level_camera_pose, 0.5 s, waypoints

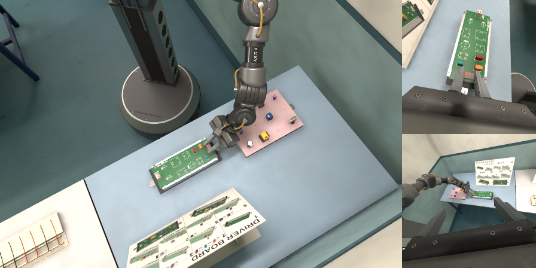R -443 425 587, 68 56 -47, -61 9 -79, 110. L -39 974 321, -58 75 -32, -48 0 88, 23. Camera 1037, -7 93 36, 100 7 0
R389606397568556453439509421110 L490744330442575468452500588023

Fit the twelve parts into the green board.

R389606397568556453439509422110 L490745330442575468452500588000
